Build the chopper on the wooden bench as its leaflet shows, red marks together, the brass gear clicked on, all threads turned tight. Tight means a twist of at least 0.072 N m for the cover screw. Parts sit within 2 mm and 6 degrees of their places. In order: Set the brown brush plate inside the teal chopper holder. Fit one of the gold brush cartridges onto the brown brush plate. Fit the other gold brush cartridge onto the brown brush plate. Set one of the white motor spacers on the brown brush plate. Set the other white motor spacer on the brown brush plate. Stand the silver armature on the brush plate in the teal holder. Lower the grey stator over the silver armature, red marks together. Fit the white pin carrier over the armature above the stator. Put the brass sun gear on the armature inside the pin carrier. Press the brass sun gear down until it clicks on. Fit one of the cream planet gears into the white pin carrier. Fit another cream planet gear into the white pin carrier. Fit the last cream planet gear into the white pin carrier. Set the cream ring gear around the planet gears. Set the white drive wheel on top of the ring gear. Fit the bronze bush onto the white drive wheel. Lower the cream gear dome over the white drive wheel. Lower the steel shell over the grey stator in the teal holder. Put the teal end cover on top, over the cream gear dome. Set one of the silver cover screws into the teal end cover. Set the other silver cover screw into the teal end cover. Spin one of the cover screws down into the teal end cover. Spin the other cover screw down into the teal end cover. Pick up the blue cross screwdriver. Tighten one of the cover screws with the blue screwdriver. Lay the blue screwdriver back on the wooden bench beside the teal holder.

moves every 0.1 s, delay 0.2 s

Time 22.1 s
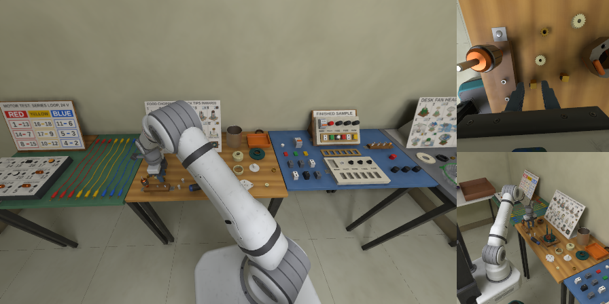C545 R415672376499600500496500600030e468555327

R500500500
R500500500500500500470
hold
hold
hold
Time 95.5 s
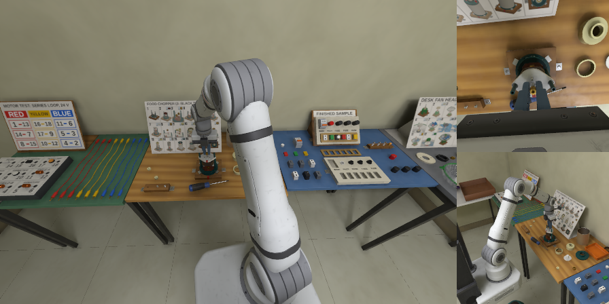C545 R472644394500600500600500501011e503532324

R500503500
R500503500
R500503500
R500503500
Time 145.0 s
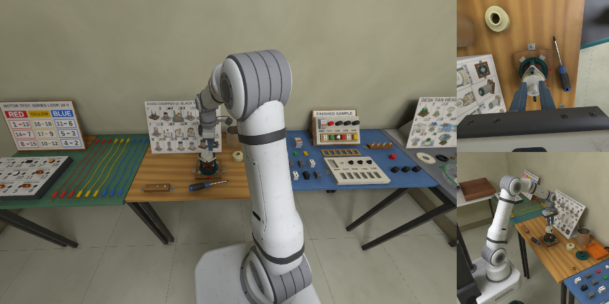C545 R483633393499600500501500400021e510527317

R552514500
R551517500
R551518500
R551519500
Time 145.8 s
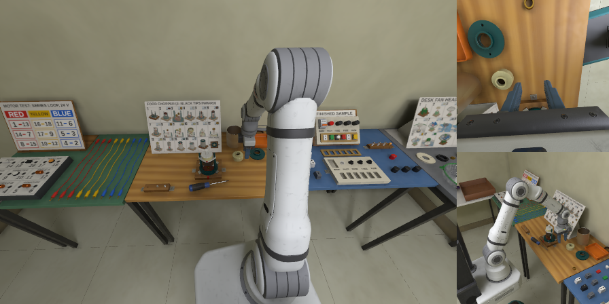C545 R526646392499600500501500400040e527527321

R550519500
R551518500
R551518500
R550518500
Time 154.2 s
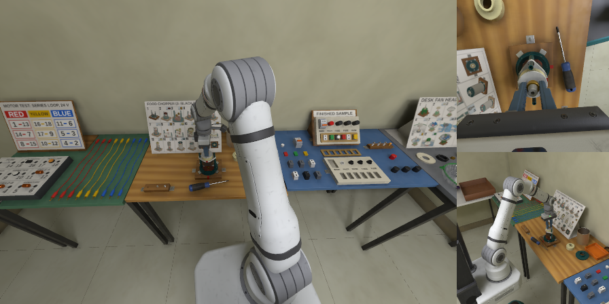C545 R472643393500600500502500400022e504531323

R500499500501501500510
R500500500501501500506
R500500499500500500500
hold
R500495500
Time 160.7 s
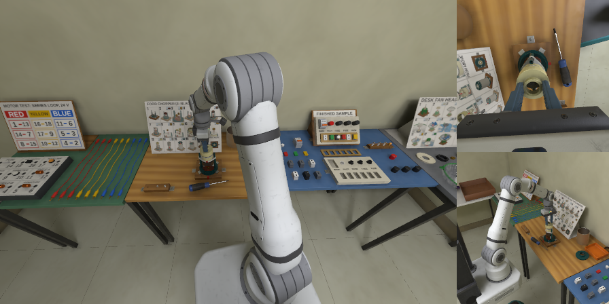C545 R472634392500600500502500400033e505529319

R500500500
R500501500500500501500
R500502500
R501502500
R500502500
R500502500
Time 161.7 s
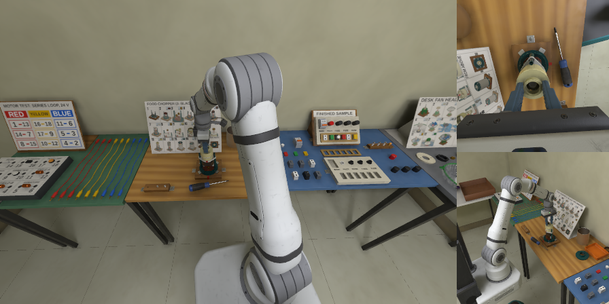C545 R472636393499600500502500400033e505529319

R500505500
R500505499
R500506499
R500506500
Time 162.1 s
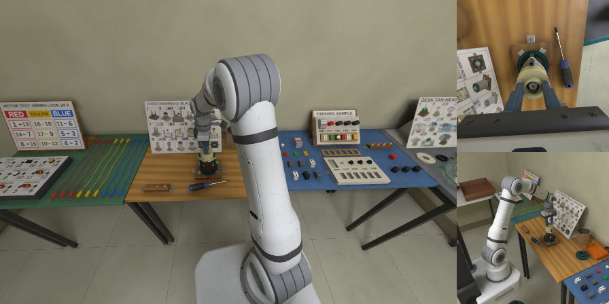C545 R472638393499600500502500400033e505530320

R500505500
R500505500
R500505500
R500504500
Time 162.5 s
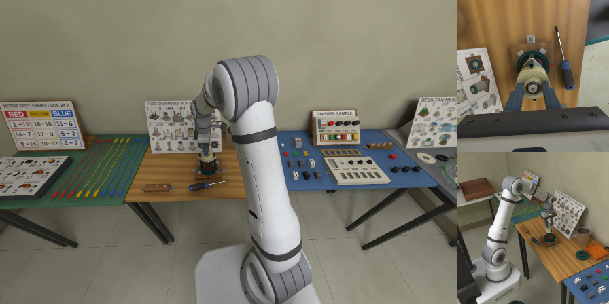C545 R472641393499600500502500400033e504530321

hold
hold
R500500500
hold
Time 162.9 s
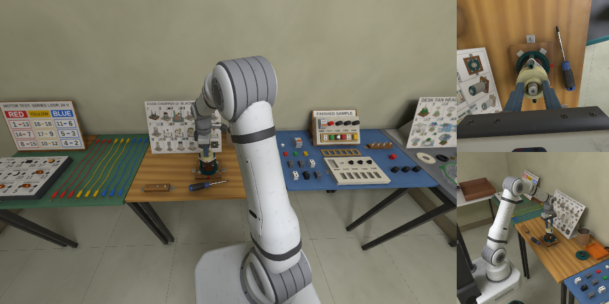C545 R472642393499600500502500400033e504531322

hold
R500500500500500500510
R500500500500500500506
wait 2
R500495500
R500487500
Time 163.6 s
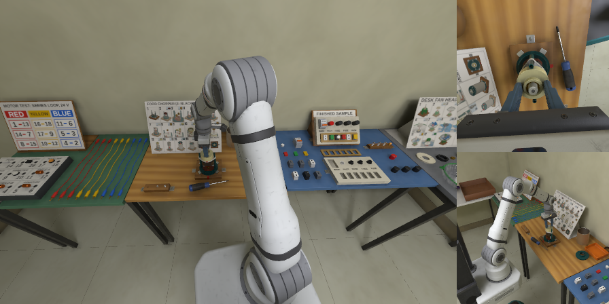C545 R472642393499600500502500400039e504531322

R503481503
R508478510
R514482522
R521491534
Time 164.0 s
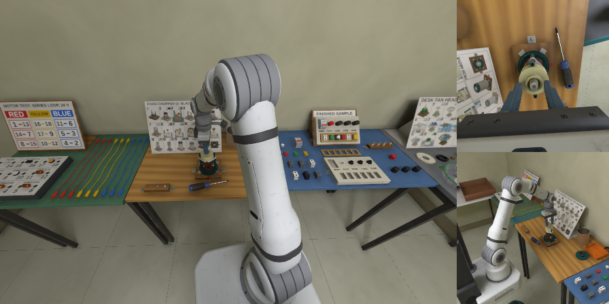C545 R474635395499600500502500400039e506529320

R526500542499500500540
R528504544500500500540
R528506544500500500540
R528508543500500499540
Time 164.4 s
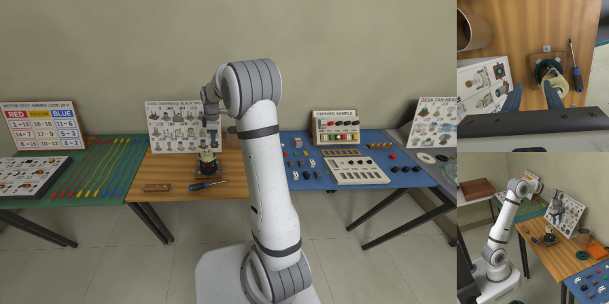C545 R484633410499600500502500400045e509535330

R528511544501500499540
R528513544501500500540
R527513542501500500538
R527513542
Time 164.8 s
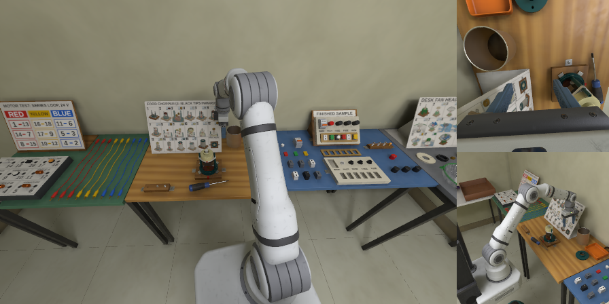C545 R496638429499600499502499400081e513546343

R524513538
R521514532
R515513523
R508512514
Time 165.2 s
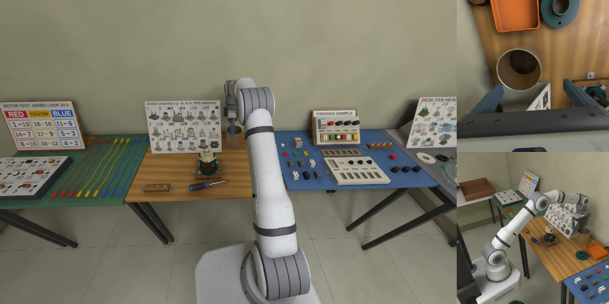C545 R506643444499600500502500400110e517560355

R503508506
hold
R500501500
hold
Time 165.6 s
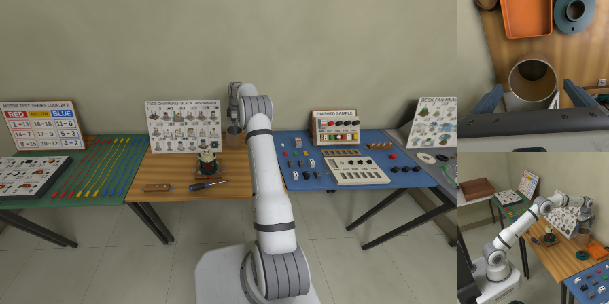C545 R509647448499600500502500400110e518565358

hold
R500505500
R500511500
R500517500499501499500
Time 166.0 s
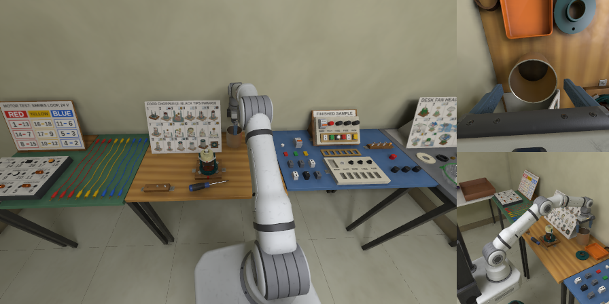C545 R509648448499600500502500400110e518565359

R500518500
R500516500500500500500
R500511499
R500505499
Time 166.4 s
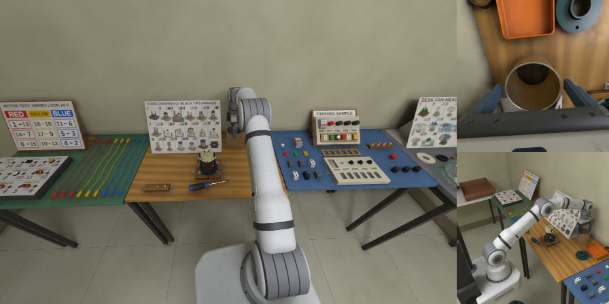C545 R509655448500600499501499400110e517569360

R500501500
hold
R500500500500500500460
R500500499500500500460
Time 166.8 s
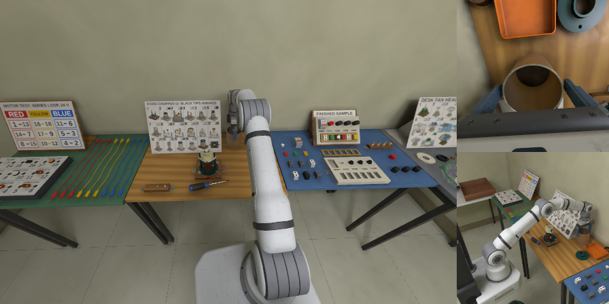C545 R509657448500600500502500400110e517569360

R500499499500500500460
R500499500500500500460
R500500500500500500460
R500500500500500500490
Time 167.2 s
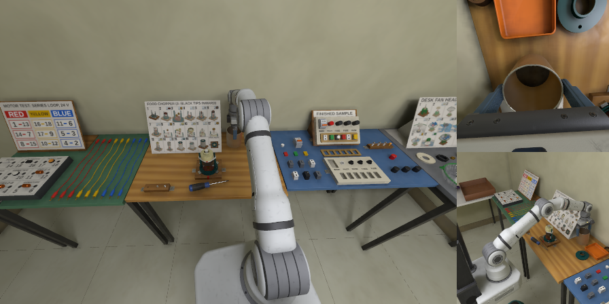C545 R509656448500600500502500400095e517569360

R500500500500500500490
R500500500500500500490
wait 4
R500491499
R499480498501500500500
R497465494
R494455490
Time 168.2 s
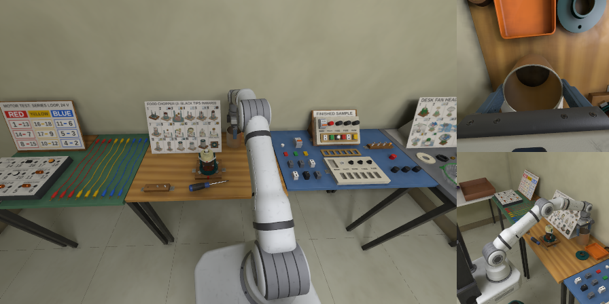C545 R509654448500600500502500400095e517567359

R492449487
R490449484
R485455476
R480462468
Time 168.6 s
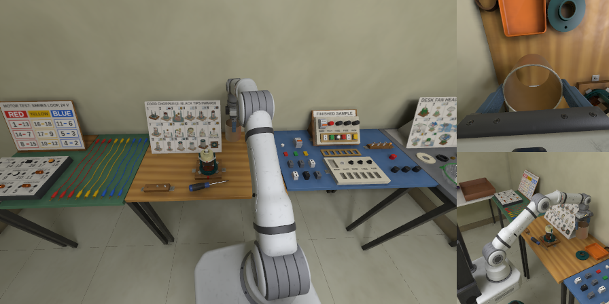C545 R506636444500600501502501400095e516555352

R475470461
R474475458
R473478457
R473479456
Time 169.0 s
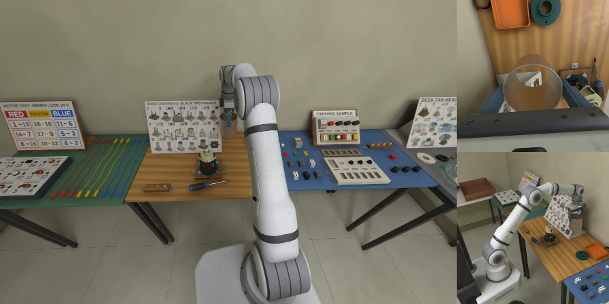C545 R497621430500600501502501400095e513541338

R472483455
R471488454
R471493454
R472497456
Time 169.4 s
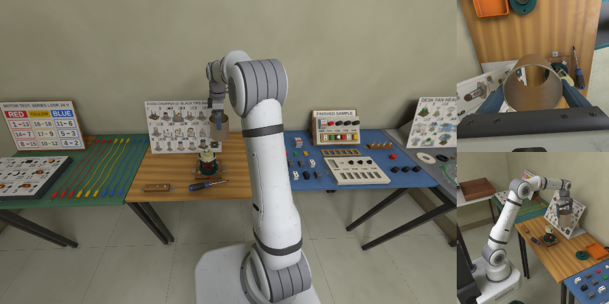C545 R485614412500600501502501400095e510530323

R477505464
R483514473
R491525485
R497530495
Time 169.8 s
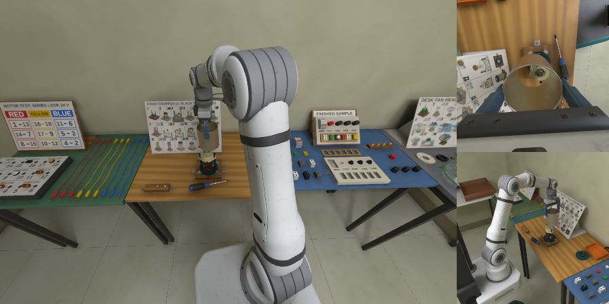C545 R474614395500600501502501400095e508525313

R500526500
R500518500
R500508499
hold
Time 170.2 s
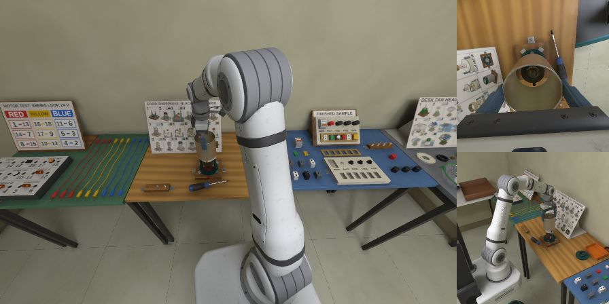C545 R472625393500600500502500400095e507527315

hold
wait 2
R500500500
R500501500500500501500
R500501500
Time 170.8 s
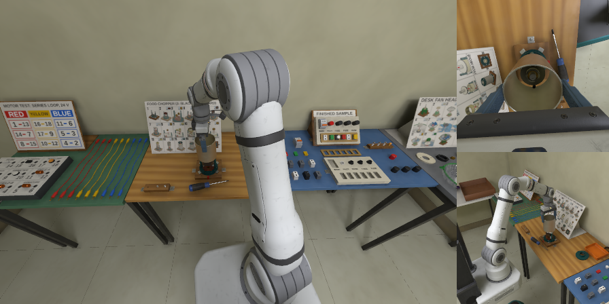C545 R472627393500600500502500400095e506527316

R500501500
R500502500
R500503499
R500502499
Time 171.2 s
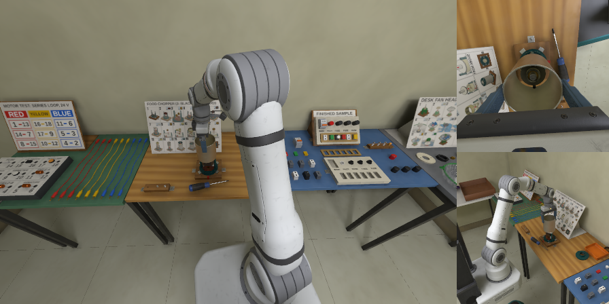C545 R472628393499600500502500400095e506527316

R500502500
R500503500
R500504500
R500505500
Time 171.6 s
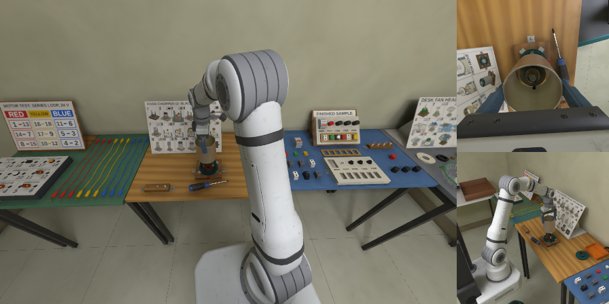C545 R472629393499600500502500400095e506527317

R500505499
R501505499
R501505500
R500505500
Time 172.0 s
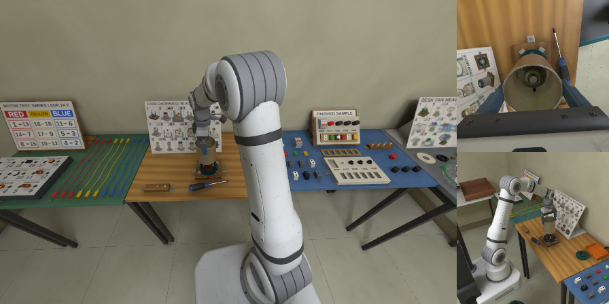C545 R472632392499600500502500400095e506528317

R500505500
R500505500
R500505500
R500505500
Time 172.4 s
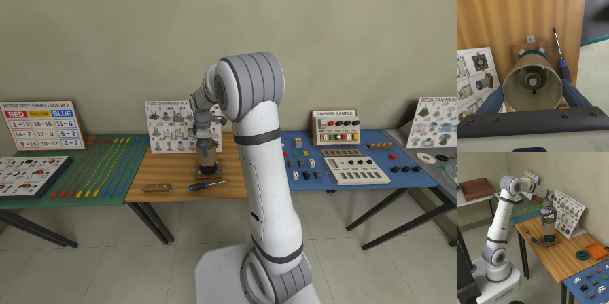C545 R472634393499600500502500400095e505529319

R500505499
R500505499
R500505500
R500505500
